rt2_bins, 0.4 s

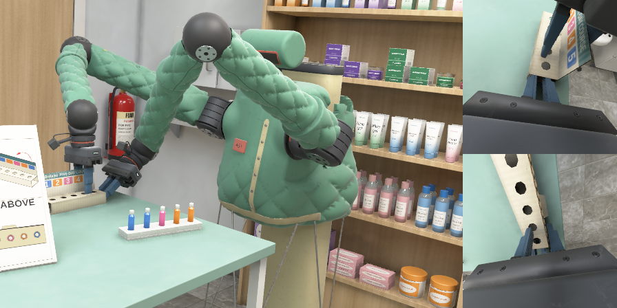R 659 -154 41, -1 9 -100, 13 -99 -9, 29. L 610 -142 16, 79 11 -61, 14 -99 0, 13. Camera 1449 1197 467, -70 -69 -19, -71 70 8

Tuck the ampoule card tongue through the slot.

0 128 131 128 127 128 128 190 128 128 128 128 128 128 225
